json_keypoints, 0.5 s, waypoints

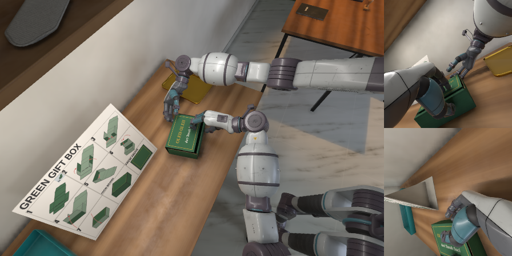R 747 -103 83, -54 84 0, 47 30 -83, 41, tips 22 27 153, 30 88 154, 6 88 155. L 600 -110 72, 48 13 -87, -84 -23 -50, 43, tips 21 -26 153, 30 -89 155, 6 -90 154. Base. Camera 415 285 830, 26 -43 -87, -89 -46 -3
{"right": {"points": [812.1, -204.5, 83.4, 733.3, -112.3, 108.1, 761.7, -94.4, 57.7], "thumb": [21.6, 27.5, 152.8], "index": [30.1, 88.4, 154.2], "middle": [5.9, 88.5, 154.6]}, "left": {"points": [542.6, -125.6, 176.0, 573.9, -117.6, 56.2, 626.6, -103.1, 87.5], "thumb": [21.4, -26.0, 153.1], "index": [29.6, -89.0, 154.7], "middle": [6.0, -89.6, 154.5]}, "base": [0.0, 0.0, 0.000]}

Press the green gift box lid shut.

{"right": {"points": [809.6, -204.0, 82.6, 731.0, -111.8, 107.4, 759.2, -94.0, 57.0], "thumb": [21.8, 27.5, 152.9], "index": [30.1, 88.5, 154.1], "middle": [6.1, 87.7, 154.4]}, "left": {"points": [529.5, -124.8, 168.6, 576.1, -112.3, 56.1, 615.2, -101.6, 84.2], "thumb": [21.5, -33.0, 153.2], "index": [29.6, -82.0, 154.7], "middle": [5.8, -82.5, 154.5]}, "base": [0.0, 0.1, 0.000]}
